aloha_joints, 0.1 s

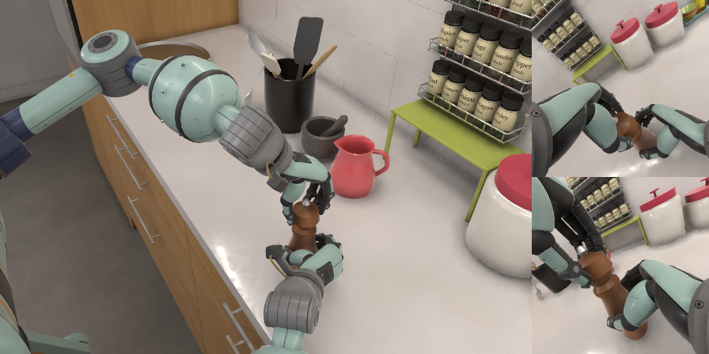R joints 34 28 -33 114 -142 55 -101, 583 -29 997, 14 85 -50, 99 -16 0, 46, tips 16 15 124, 22 75 126, 4 78 125, -13 74 122. L joints 109 14 -97 93 71 -81 81, 582 -29 1085, 0 1 -100, -100 0 0, 41, tips 16 -18 124, 21 -75 125, 4 -74 126, -12 -68 122. Torso joints 393. Camera 226 -494 1636, 40 67 -63, 86 -51 0
[1.908, 0.251, -1.689, 1.628, 1.242, -1.409, 1.420, 0.43, 0.016, -0.018, 0.124, 0.021, -0.075, 0.125, 0.004, -0.074, 0.126, -0.012, -0.068, 0.122, 0.589, 0.495, -0.577, 1.996, -2.475, 0.967, -1.756, 0.48, 0.016, 0.015, 0.124, 0.022, 0.075, 0.126, 0.004, 0.078, 0.125, -0.013, 0.074, 0.122, 0.393]

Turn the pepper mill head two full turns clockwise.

[1.851, 0.360, -1.631, 1.659, 1.298, -1.188, 0.977, 0.27, 0.017, -0.052, 0.113, 0.020, -0.055, 0.120, 0.004, -0.061, 0.122, -0.012, -0.068, 0.122, 0.588, 0.497, -0.577, 1.994, -2.470, 0.963, -1.760, 0.33, 0.016, 0.052, 0.113, 0.020, 0.054, 0.120, 0.004, 0.067, 0.123, -0.012, 0.068, 0.121, 0.393]
